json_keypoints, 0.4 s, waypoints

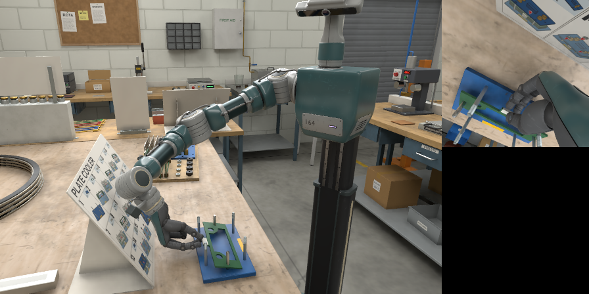R 546 -81 50, -69 66 -30, 24 -18 -95, 2, tips 15 39 125, 23 56 126, 6 56 126, -10 42 56, -22 42 51. Base. Camera 1003 459 545, -67 -67 -32, -70 71 0
{"arm": {"points": [628.8, -160.3, 86.1, 543.3, -79.2, 60.9, 548.5, -83.3, 39.8], "thumb": [14.9, 39.0, 124.7], "index": [23.4, 55.9, 125.7], "middle": [5.8, 56.2, 125.6], "ring": [-9.5, 41.7, 56.3], "little": [-22.0, 41.8, 51.0]}, "base": [0.0, 0.0, 0.000]}

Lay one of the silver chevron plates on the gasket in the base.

{"arm": {"points": [639.3, -167.9, 163.4, 556.8, -88.6, 123.6, 568.9, -97.4, 94.5], "thumb": [14.9, 33.0, 124.6], "index": [23.2, 61.2, 125.7], "middle": [5.8, 61.3, 125.6], "ring": [-9.5, 40.7, 62.2], "little": [-22.0, 41.2, 54.6]}}
